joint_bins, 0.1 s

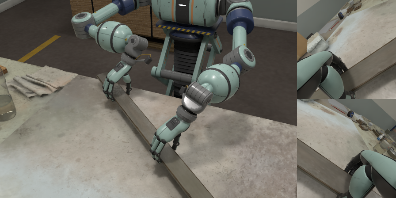R joints 82 27 -85 107 48 -107 109, 554 -100 60, 0 0 -100, 81 -58 0, 52, tips 15 12 124, 21 79 126, 4 79 125, -13 79 122. L joints 72 18 -44 44 63 -68 -24, 761 188 57, -1 0 -100, -80 60 0, 52, tips 15 -20 124, 21 -87 126, 4 -87 125, -12 -88 121. Torso joints 301. Camera 1480 489 845, -72 -36 -60, -42 91 -4

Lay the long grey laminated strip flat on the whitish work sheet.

132 128 126 128 132 129 129 99 128 128 128 128 128 128 128 128 128 128 128 128 129 128 128 128 128 127 128 97 128 126 127 128 130 128 128 128 128 128 129 128 128
